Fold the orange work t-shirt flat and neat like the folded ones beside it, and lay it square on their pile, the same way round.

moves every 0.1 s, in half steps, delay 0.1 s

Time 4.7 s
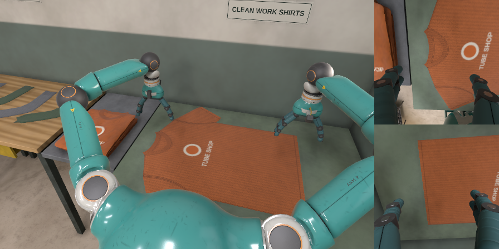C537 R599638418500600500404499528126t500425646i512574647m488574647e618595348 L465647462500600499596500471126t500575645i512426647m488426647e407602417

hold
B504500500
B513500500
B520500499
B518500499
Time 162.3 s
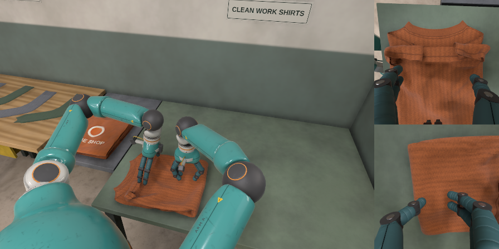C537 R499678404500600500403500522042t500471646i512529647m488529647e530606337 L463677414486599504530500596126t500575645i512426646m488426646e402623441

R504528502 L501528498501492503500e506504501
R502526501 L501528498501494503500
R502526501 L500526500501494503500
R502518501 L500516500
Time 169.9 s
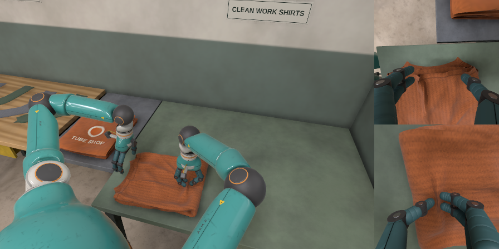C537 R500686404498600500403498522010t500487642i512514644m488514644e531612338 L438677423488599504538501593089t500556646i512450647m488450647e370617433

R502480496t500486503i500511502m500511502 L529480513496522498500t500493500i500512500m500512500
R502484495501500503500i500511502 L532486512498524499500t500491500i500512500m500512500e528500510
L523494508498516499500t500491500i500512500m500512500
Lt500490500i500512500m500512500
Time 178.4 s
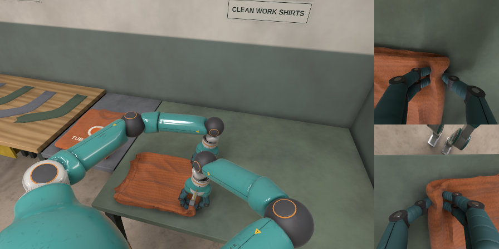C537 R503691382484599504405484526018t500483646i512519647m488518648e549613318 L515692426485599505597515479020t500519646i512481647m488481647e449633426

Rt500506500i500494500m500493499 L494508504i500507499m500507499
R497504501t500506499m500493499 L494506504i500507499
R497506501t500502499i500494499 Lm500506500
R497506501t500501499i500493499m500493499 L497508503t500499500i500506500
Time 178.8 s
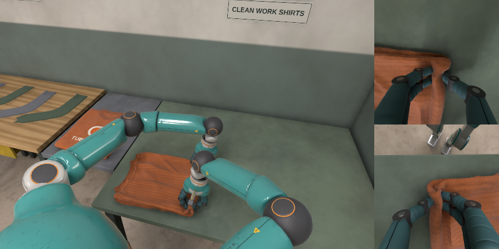C537 R502691382484599504405484526010t500487647i512515647m488514648e549613318 L514692426485599505597515479017t500519646i512485647m488485647e448633427

Rm500498499 Li500507500m500506500
Ri500494499 L499508502i500507499m500507499
R503506499t500511496i500493497m500492497 Li500503499m500507499
Rt500523488i500483492m500482492 L501508503t500495498i500505498m500504498
Rt500533480i500475487m500474487 Lt500482493i500515494m500513494
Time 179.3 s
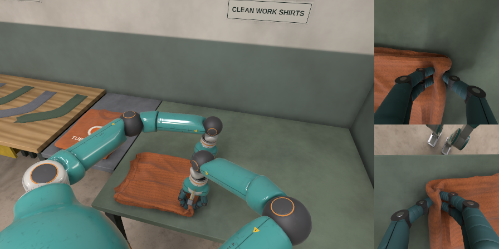C537 R502691382484599504405484526010t500485646i512512647m488512647e549613318 L514692427485599505597515479014t500520646i512488648m488488648e448633427

Rt500533479i500475486m500473486 L502506501t500471486i500524489m500522489
R500504500t500532480 Lt500469482i500526486m500525487
Ri500476488m500475487 L500506500m500525487
Ri500477488
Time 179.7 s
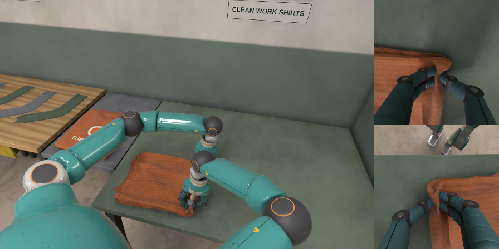C537 R502691382484599504405484526005t500488645i512509645m488509646e549613318 L514691427485599505597515479004t500514644i512493646m488491646e448633427

Li500524487
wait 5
R500498500 L500500500
R498490499 L497492501
R496484500500498500500 L497486501497502501500
R496480500 L497482501
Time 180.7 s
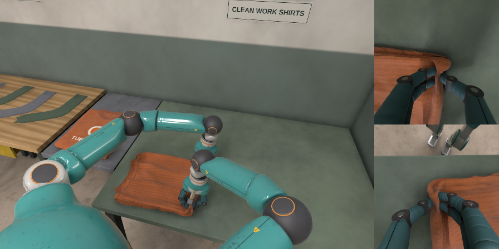C537 R502690382484599504405484526004t500488645i512509645m488510646e549612318 L513690427485599505597516479004t500514644i512493646m488492646e448633427

R496478500 L495480502500502500500
R496476500 L495476502500504500500
R496472500 L495474502
R495470502 L495472502498502499500
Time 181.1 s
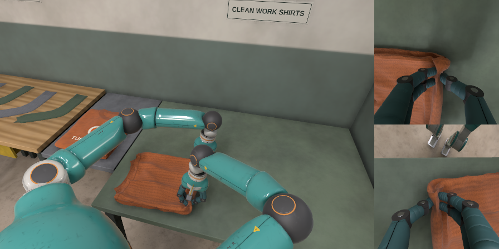C537 R501685382485599504404484525004t500488645i512509645m488510646e548610318 L513685427485599504596516477004t500514644i512494646m488492646e447630428

R493470501499500497500 L493470501498502499500
R490468502 L493468501498502499500
R490466502499500497500 L492466503
R489464504499500497500 L489464504499500497500
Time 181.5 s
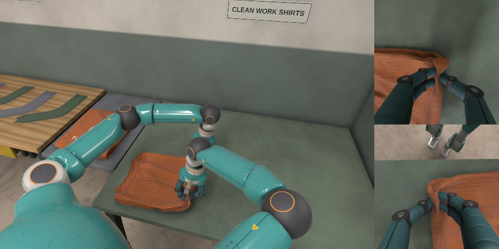C537 R499679382486599504404485525004t500488645i512509645m488510646e547606318 L511680427486599503596515475004t500514644i512494646m488492646e445627429

R487462505499500497500 L488462503
R485460504500500496500 L488460503499500497500e482472505
R483458504500500496500 L486458503500500496500e480462506
R482454505497500497500e489484504 L485454504500500496500e478464506
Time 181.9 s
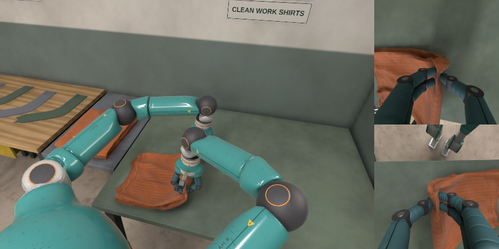C537 R496669383489599503404488525004t500488645i512509645m488510646e544602319 L508670428488599503596513475004t500514644i512494646m488492646e442622430

R482454505497500497500e478474510 L485454504497500497500e480470502
R485458504498500495500e476466505 L487456505497500497500e480470500
R488454503500500496500 L488454503500502496500e480466500
R492454503500500496500 L488452503500500496500e483468499
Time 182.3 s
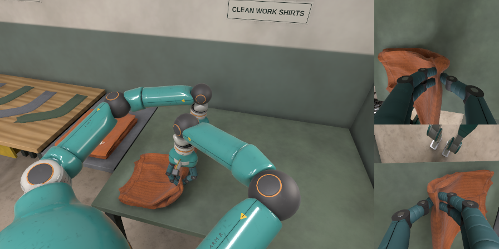C537 R493659384492600502404491525004t500488645i512509645m488510646e539596321 L505660429491600502596509475004t500514644i512494646m488492646e437615431

R495452502498498495500 L490452502498498495500
R497452501499496493500 L491452505499496493500
R499454502497496492500 L491454505499496493500
R502450501498496490500 L492450503498496490500
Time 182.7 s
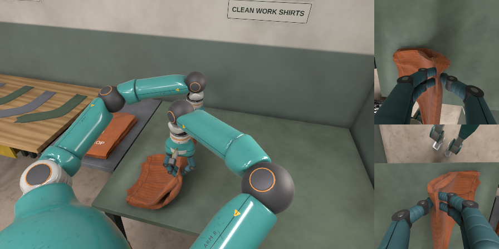C537 R492650385495600501403495523004t500488645i512509645m488510646e535591321 L503651430495600501597505476004t500514644i512494646m488492646e433609431

R504450502499494488500 L493450506498494490500
R503450503499494488500 L493450506498494490500
R505450504498494490500 L495450507498494490500
R505450504498494490500 L494450508498494490500
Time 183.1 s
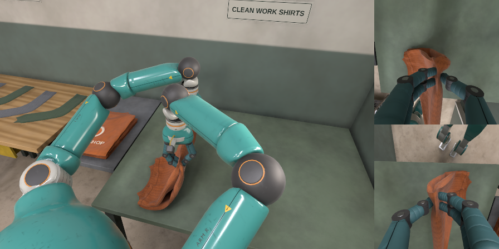C537 R493639385503600500402503519004t500488645i512508645m488509646e530585322 L502640431502600500598498480004t500514644i512494646m488493645e430605431

R507452503499494488500 L495450507499492488500
R507454503499494488500 L496452505499492488500
R507452503498492490500 L496454505498494490500
R507456503498492490500 L498456504498494490500t500470482
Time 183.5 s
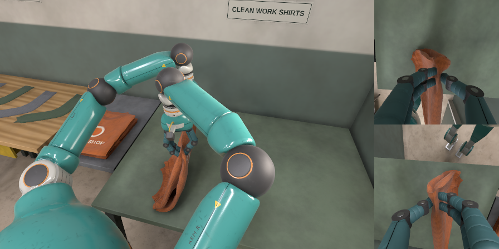C537 R494627386512599499402512514004t500488645i512508645m488509646e525581322 L501627432511599498598489486004t500514645i512494646m488493645e427601430

R509458504499492488500 L498458504499492488500
R510460502499490487500 L497460501501490487500
R513460501499486487500 L498460499501486487500
R517460501500484485500 L501460498501482487500
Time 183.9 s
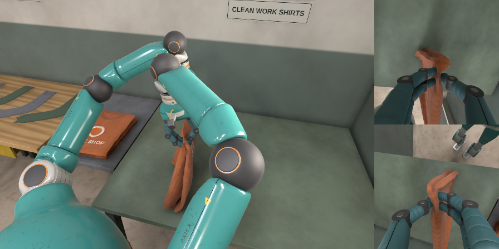C537 R497617387520598499402520507004t500488645i512508645m488509646e520578323 L501618433520598499598480493003t500514645i512494646m488493645e425598430

R523460501502482486500 L501460498502482486500
R527464499502482486500 L500462496502482486500
R531464498502482486500 L500464496500482485500
R533464499502482486500 L502464496500482485500e482484496
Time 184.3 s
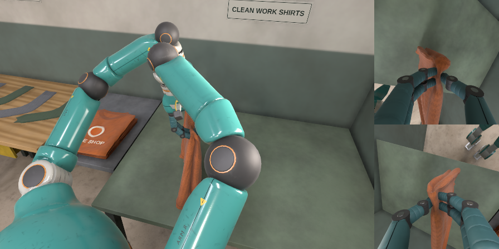C537 R502609387530595504405531494004t500488645i512508645m488509646e518575321 L501610432530595504595470506003t500514645i512494646m488493645e422595429

R536466498502482486500 L502466496502482486500e485482495
R537470496500482485500 L502468495501482487500
R538474497500482485500 L502474495501482487500
R538476497502480486500 L503478493502482486500
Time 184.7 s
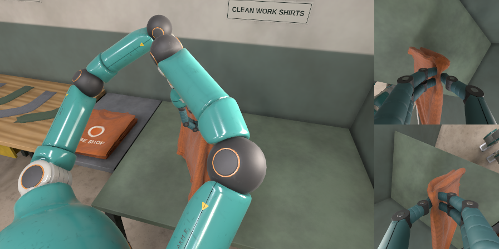C537 R510602386540591509411541481004t500488645i512508645m488509646e518573318 L502602431539592509590460519003t500514645i512494646m488493645e418592428

R537480496503480488500 L503480493502482486500
R535484496503482488500 L504484491503480488500
R535488496502482490500 L505488489504480491500
R537490496504480491500 L507488488504480491500
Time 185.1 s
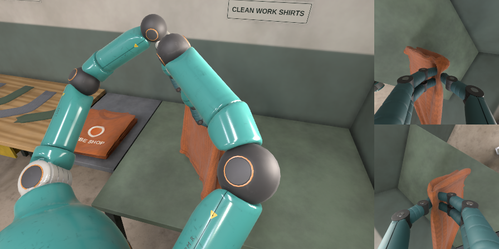C537 R518598386545588516417548471004t500488645i512508645m488509646e522572313 L503599430545588516583452529003t500514645i512494646m488494645e416591428

R537490496506480492500 L508488486504480491500
R535490494505482493500 L507490484503482493500
R534492493503482493500 L508492482503482493500
R533494495503482493500 L511494481505484493500
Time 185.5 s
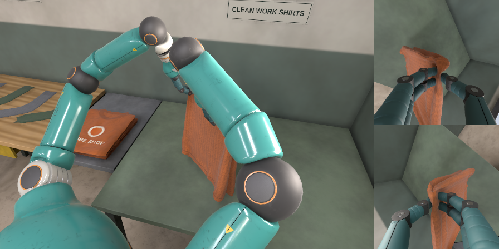C537 R527595385547584527426555460004t500488645i512508645m488509646e528573307 L504596427548584526574446540003t500514645i512495646m488494645e416589427

R532494497503484493500 L512494481505484493500
R530494496502486495500 L511494481502486495500
R528496497504486495500 L510494482502486495500
R526496496504488495500 L510496482502486495500
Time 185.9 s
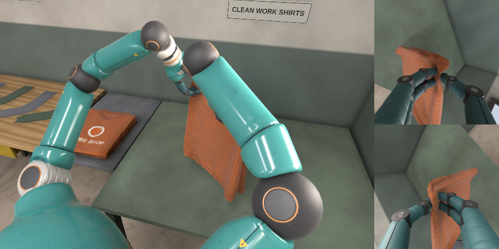C537 R534594385548581535434559453003t500488645i512508645m488509646e533575301 L507595423548581534566441547003t500514645i512495646m488494645e418587424

R524498495502488495500e521514483 L510498482502488495500
R524498495502488495500e523518486 L509498484502490495500
R521498496502490495500 L508498486503490497500
R521498496502492496500 L506498485503490497500
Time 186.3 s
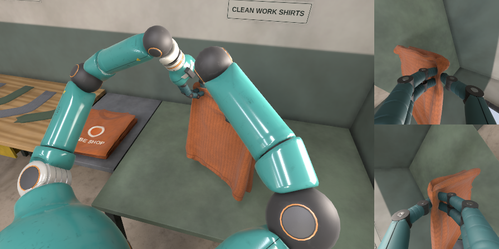C537 R539593384547578541441563449003t500488645i512508645m488509646e538578297 L509594419547578540559438551003t500514645i512495645m488494645e421585422

R519500497502492496500 L506500487502492496500
R514500497502492496500 L507500490502494496500
L504500495501496498500
R503500499 L501500498
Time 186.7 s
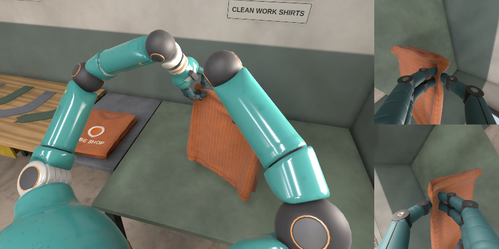C537 R543593383547576544445564447003t500488645i512508645m488509646e541579294 L511594417547576544555436553003t500514645i512495645m488494645e423583421

hold
hold
hold
hold
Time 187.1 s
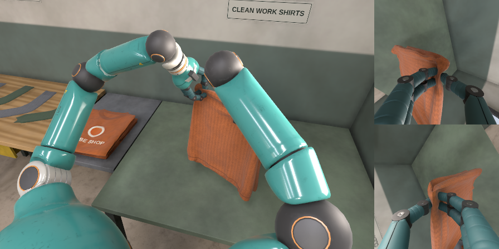C537 R543593383547576544445564446003t500488645i512508645m488509646e541580294 L511594417547577544555436553003t500514645i512495645m488494645e423583420

hold
hold
hold
hold
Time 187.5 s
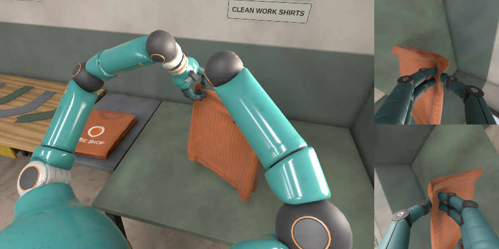C537 R543593383547577544445564447003t500488645i512508645m488509646e541580294 L511594417547577544555436553003t500514645i512495645m488494645e423583420

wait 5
B500504504
B500509508
B500511508
hold
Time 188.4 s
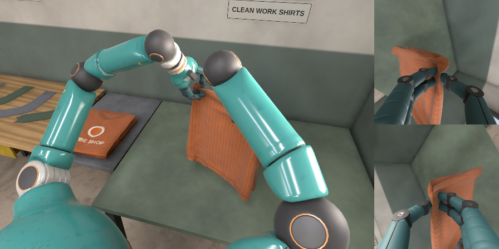C537 R541593385546576545446564446003t500488645i512508645m488509646e540580297 L508594419546577545555436554003t500514645i512495645m488494645e421583422

hold
R507500494502500501500 B500500501
B500502502
B500503503
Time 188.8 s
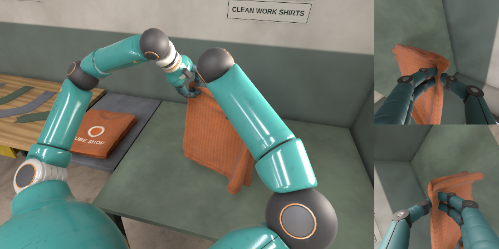C537 R539593388546576546446565446003t500488645i512508645m488509646e539580299 L506594421546577545554436554003t500514645i512495645m488494645e419583423

B500504503
B500505504
B500506504
B500507505
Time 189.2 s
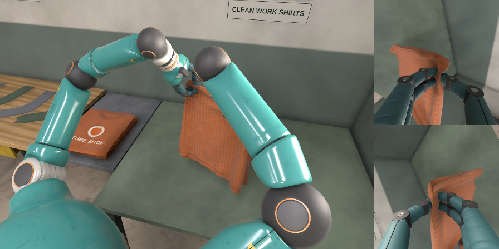C537 R537593390545576546447565445003t500488645i512508645m488509646e538580301 L504594423545577546554436555003t500514645i512495645m488494645e416583424

B500507506
B500508507
B500508507
B500509507
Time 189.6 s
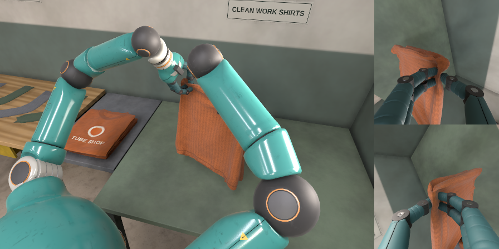C537 R533593395544576547448565444003t500488645i512508645m488509646e535580306 L499594427544577547553436556003t500514645i512495645m488494645e412583426

B500509507
B500510508
B500510508
B500511508
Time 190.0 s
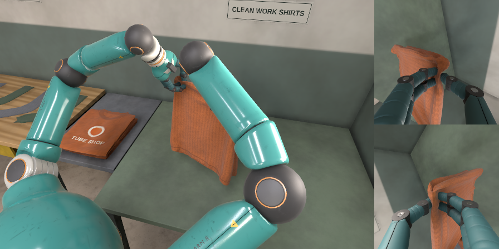C537 R529593400543576548449565443003t500488645i512508645m488509646e532580311 L494594431543577547552436557003t500514645i512495645m488494645e406583429

B500511508
B500511509
B500510509
B500510508
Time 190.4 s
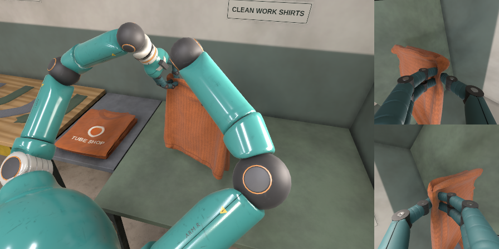C537 R522593406542576549451565442003t500488645i512508645m488509646e529580317 L487594436542577549550436558003t500514645i512495645m488494645e399583432

B500510508
B500510508
B500510508
B500510508
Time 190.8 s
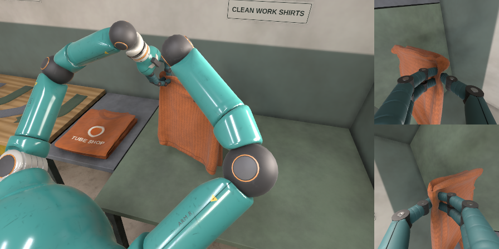C537 R517593411541576550452565441003t500488645i512508645m488509646e525580323 L481594441541577550549436559003t500514645i512495645m488494645e393583434

B500509507
B500508506
B500507506
B500507506
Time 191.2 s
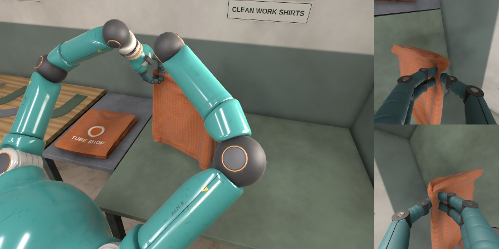C537 R511593417540576551453565440003t500488645i512508645m488509646e522580328 L474594445540577551547436560003t500514644i512495645m488494645e387583436

B500506505
B500506504
B500505504
B500504503
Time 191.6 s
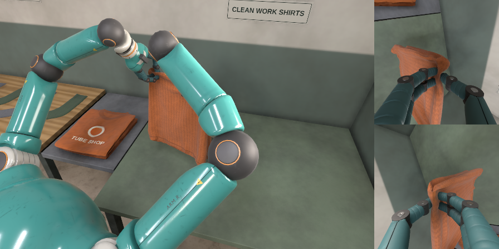C537 R507593420539576552454565439003t500488645i512508645m488509646e520580332 L470594448539577551546436561003t500514644i512495645m488494645e383583438

B500503502
B500502502
hold
hold
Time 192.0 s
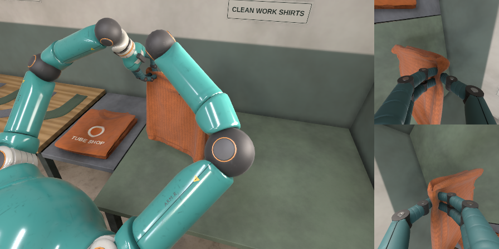C537 R505593422538576552455565438003t500488645i512508645m488509646e518580333 L468594449539577551546436562003t500514644i512495645m488494645e381583438

hold
hold
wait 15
B499501501
B498505507
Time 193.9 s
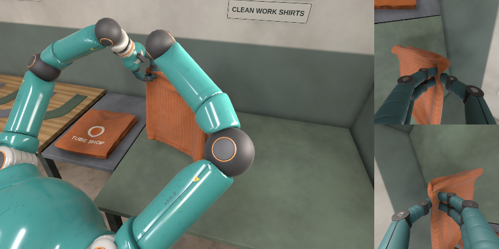C537 R505593422538576552455565438003t500488645i512508645m488509646e518580333 L468594449538577552546436562003t500514644i512495645m488494645e381583438

B495512515
B492518522
B489523529
B487527534
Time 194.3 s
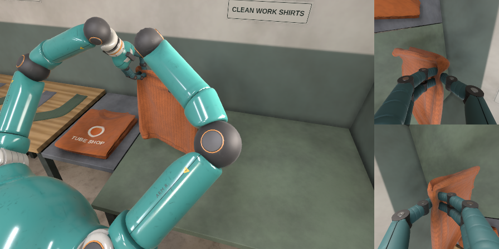C537 R494594428535576554458564436003t500488645i512508645m488509646e513580339 L455594454536577553542436564003t500514644i512495646m488494645e372583438

B486531539
B485533542
B484533542
B484533542
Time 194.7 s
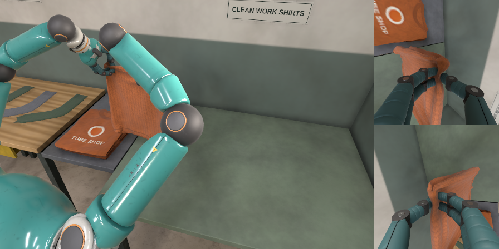C537 R465593442529576558466564431003t500488645i512508645m488509646e496580355 L423594462529577557534436569002t500514644i512495646m488494645e344583437

B485531540
B486529537
B488525532
B491520526
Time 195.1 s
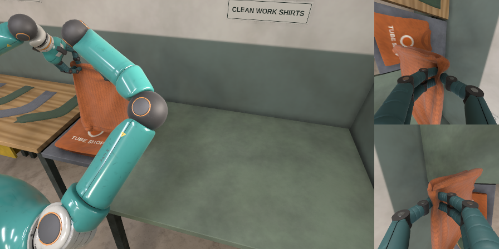C537 R435593450522576561475565428003t500488645i512508645m488509646e476580368 L391594466522577560526436572002t500514644i512495646m488494645e315583431

B493515519
B496509511
B500504504
B506506500
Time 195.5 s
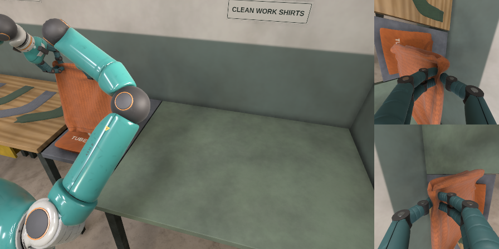C537 R422593453519576562478565427003t500488645i512508645m488509646e465580374 L378594466519577561522436573002t500513644i512495646m488494645e300583427

B514513499
B522521500
B527527501
B530530500
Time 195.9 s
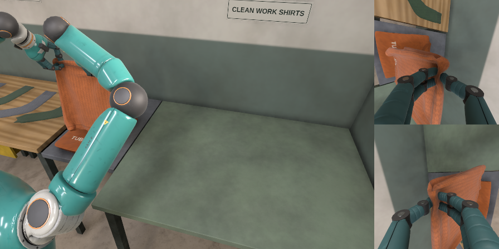C537 R419593461518576562478565427003t500488645i512508645m488509646e462580381 L374594474519576562522436573002t500513644i512495646m488494645e297583433

B530529500
B527527500
B522522500
B514514500
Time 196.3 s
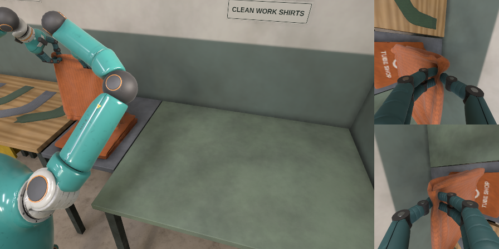C537 R410594478519576562478564427003t500488645i512508645m488509646e453580397 L365595491519577561522436573002t500513644i512495646m488494645e288583450

B506506500
hold
hold
hold
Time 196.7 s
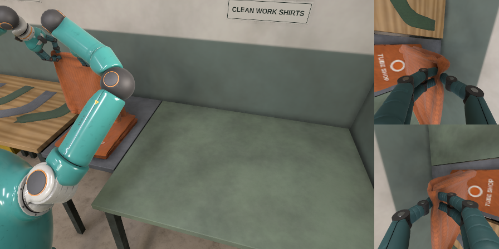C537 R408593480519576562478565427003t500488645i512508645m488509646e450580402 L364594494519577561522436573002t500513644i512495646m488494645e286583454

hold
hold
hold
hold
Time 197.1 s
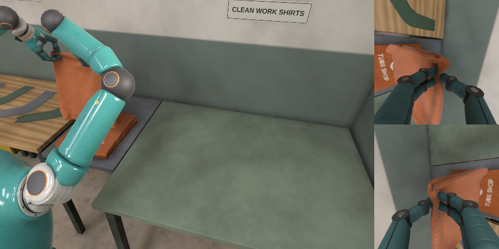C537 R408593480519576562478565427003t500488645i512508645m488509646e451580402 L364594494519577561522436573002t500513644i512495646m488494645e286583454

hold
hold
hold
hold
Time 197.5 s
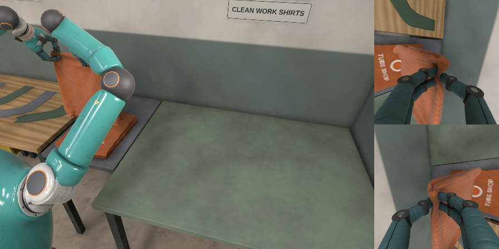C537 R408593480519576562478565427003t500488645i512508645m488509646e451580402 L364594494519577561522436573002t500513644i512495646m488494645e286583454

hold
hold
hold
hold
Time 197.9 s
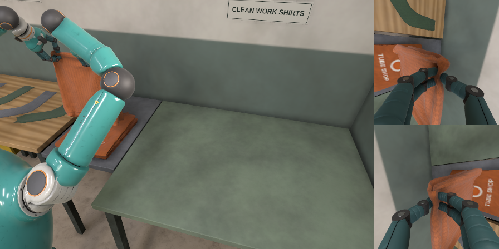C537 R408593480519576562478565427003t500488645i512508645m488509646e451580402 L364594494519577561522436573002t500513644i512495646m488494645e286583454

hold
hold
hold
hold
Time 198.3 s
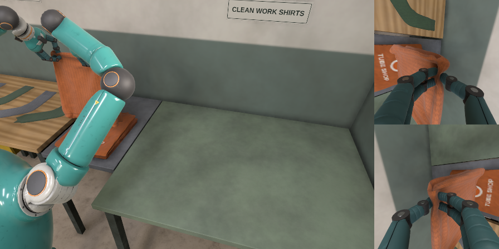C537 R408593480519576562478565427003t500488645i512508645m488509646e451580402 L364594494519577561522436573002t500513644i512495646m488494645e286583454

hold
hold
hold
hold
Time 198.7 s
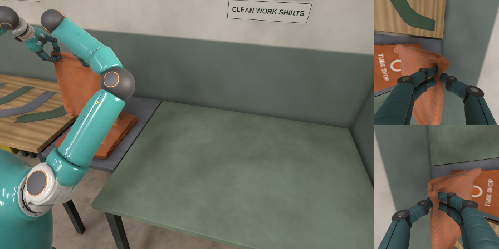C537 R408593480519576562478565427003t500488645i512508645m488509646e451580402 L364594494519577561522436573002t500513644i512495646m488494645e286583454

hold
hold
hold
hold
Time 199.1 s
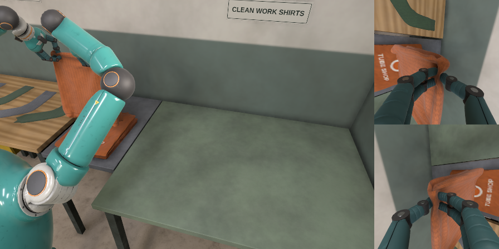C537 R408593480519576562478565427003t500488645i512508645m488509646e451580402 L364594494519577561522436573002t500513644i512495646m488494645e286583454

hold
hold
hold
hold
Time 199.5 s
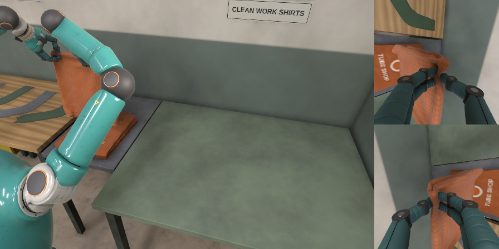C537 R408593480519576562478565427003t500488645i512508645m488509646e451580402 L364594494519577561522436573002t500513644i512495646m488494645e286583454

hold
hold
hold
hold
hold
